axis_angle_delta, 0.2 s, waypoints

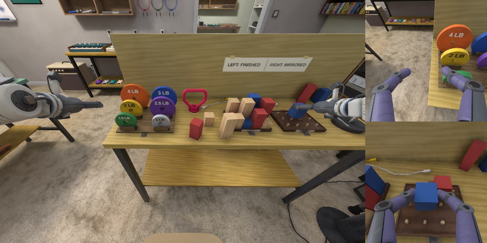R 591 -536 93, 83 -1 -56, -1 -100 0, 36, tips 0 -26 146, 0 26 146. L 504 342 160, 82 10 -57, 12 -99 0, 60, tips 0 39 146, 0 -38 147. Base. Head 0 41. Camera 121 -1 422, 75 0 -66, 0 -100 0

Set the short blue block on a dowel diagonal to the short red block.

right position: 0.0 0.0 -1.5; rotation: 0.21 -0.92 0.33 0.1; gripper: 2.1; thumb: 0.0 2.3 -0.9; index: 0.0 -3.5 -1.5
left position: 0.0 0.0 0.0; rotation: -0.93 -0.34 0.14 0.1; gripper: 6.1; thumb: 0.0 0.1 0.0; index: 0.0 0.0 -0.1
base: 0.0 0.0 0.0
